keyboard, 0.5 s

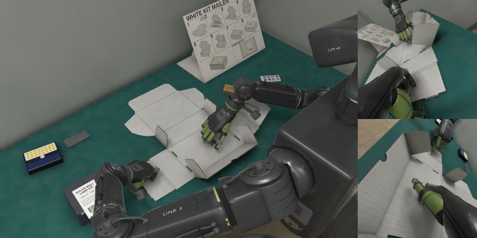R 163 983 859, 13 99 8, -88 15 -44, 0, tips 64 96 80, 23 81 105, 5 83 110, -13 78 106, -31 68 91. L -104 991 655, 7 99 8, -63 11 -77, 21, tips 16 -22 106, 17 -72 108, 6 -44 74, -10 -40 66, -21 -39 60. Base. Camera 989, 0 71 70, 100 0 0

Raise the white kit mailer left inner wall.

L> d10 r16 w8 i2 l2
